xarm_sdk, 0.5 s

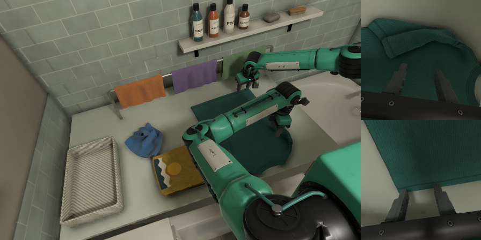R 815 -111 49, 28 0 -96, -1 100 0, 44. L 492 -93 63, -1 0 -100, -96 28 1, 47. Base. Camera 32 381 820, 66 -10 -74, -28 -95 -13
right.set_servo_cartesian([814.7, -110.9, 49.0, -179.7, 16.3, -179.4])
right.set_gripper_position(340)
left.set_servo_cartesian([491.6, -92.7, 62.9, 179.4, 0.1, -106.1])
left.set_gripper_position(363)
base.move(0.0, 0.0, 0.0)

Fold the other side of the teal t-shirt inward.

right.set_servo_cartesian([817.5, -154.6, 39.3, -179.8, 15.5, -179.6])
right.set_gripper_position(294)
left.set_servo_cartesian([535.5, -127.4, 58.0, 179.7, 0.2, -90.4])
left.set_gripper_position(324)
